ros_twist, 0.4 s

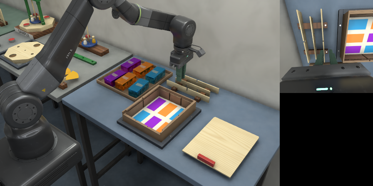R 656 -226 88, -1 0 -100, -100 -2 1, 18. Base. Camera -235 -764 768, 61 53 -59, 63 -77 -4

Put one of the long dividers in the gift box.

twist: {linear: {x: 0.021, y: 0.009, z: -0.050}, angular: {x: 0.00, y: 0.00, z: -0.09}}
gripper: {position: 0.018}
cmd_vel: {linear: {x: 0.000, y: 0.000}, angular: {z: 0.000}}
